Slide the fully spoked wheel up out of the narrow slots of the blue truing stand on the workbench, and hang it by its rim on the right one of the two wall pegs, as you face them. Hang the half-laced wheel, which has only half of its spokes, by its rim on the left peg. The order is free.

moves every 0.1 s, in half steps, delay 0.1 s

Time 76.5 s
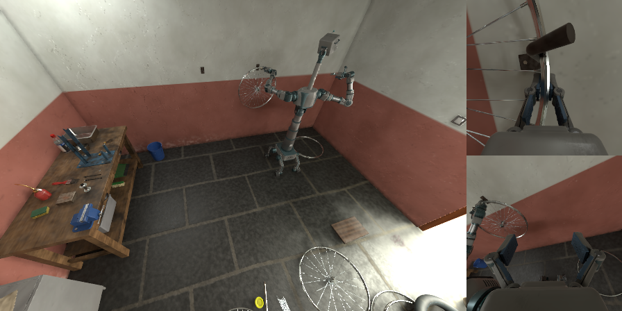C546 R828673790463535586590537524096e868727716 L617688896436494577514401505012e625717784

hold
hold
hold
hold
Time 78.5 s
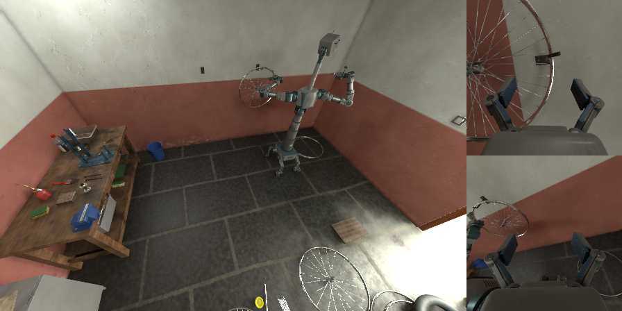C546 R829673790463535586590537524096e868727716 L633696852436494577514401504096e608727766

hold
hold
hold
L498498498
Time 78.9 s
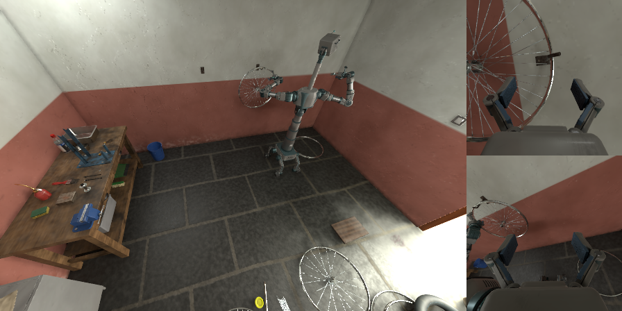C546 R829673790463535586590537524096e868727716 L633697852436494577514401504096e608727766

L498498500
L498498500
hold
hold
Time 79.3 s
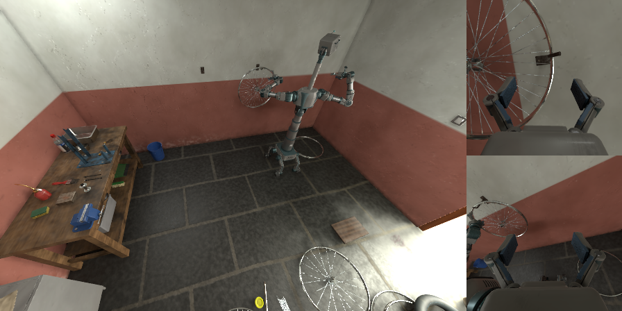C546 R829673790463535586590537524096e868727716 L633697853436494577514401504096e608727766

hold
hold
hold
hold
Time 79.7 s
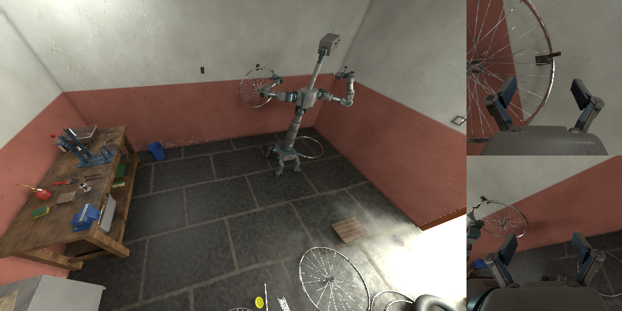C546 R829673790463535586590537524096e868727716 L633697853436494577514401504096e608727766

hold
hold
hold
hold
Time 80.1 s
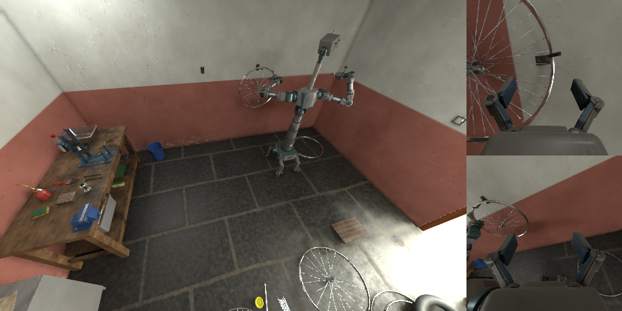C546 R829673790463535586590537524096e868727716 L633697853436494577514401504096e608727766

hold
B500503503
B500507506
B500510509
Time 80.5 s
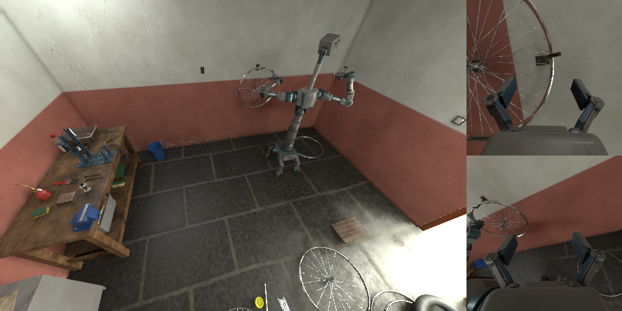C546 R828673790462535586590537524096e867727716 L632697852436494576514401504096e607727766

L490500495 B500514512
B499518515
B499521518
B500524521
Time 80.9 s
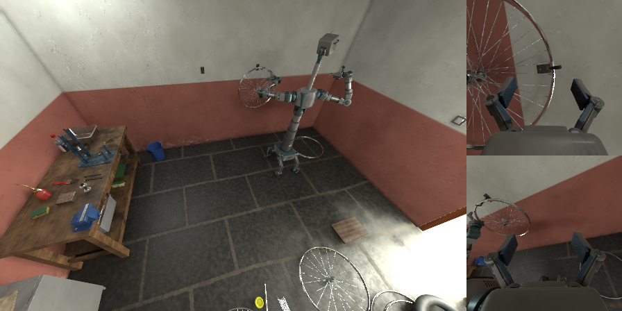C546 R821673792459535585589537527096e862726719 L623697847433494574514401504096e600728759

B500527525
B499530528
B498534530
B498537533
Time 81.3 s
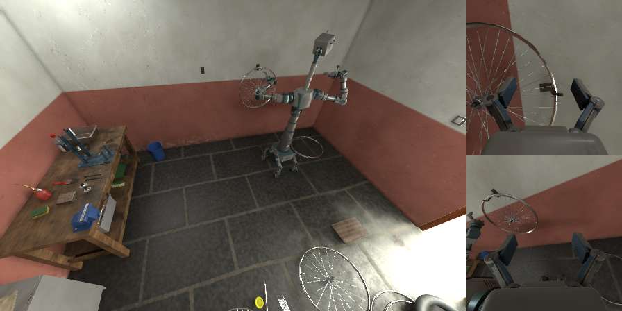C546 R804673795453535581586537534096e851726725 L602697835428494569513401506096e587728746

B499540536
B499544539
B498547542
B497550544
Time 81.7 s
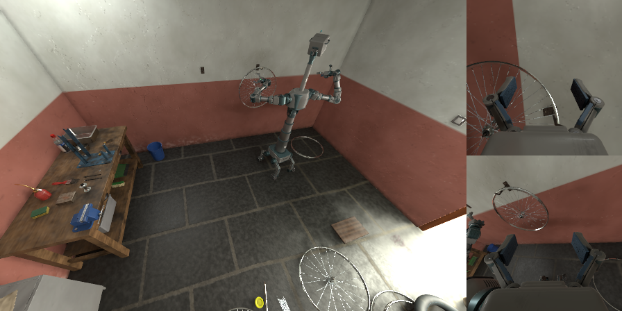C546 R780673796445535576582537543096e834726733 L575697815421494561513401507096e569728724

B497552547
B497555549
B497557551
B497559553
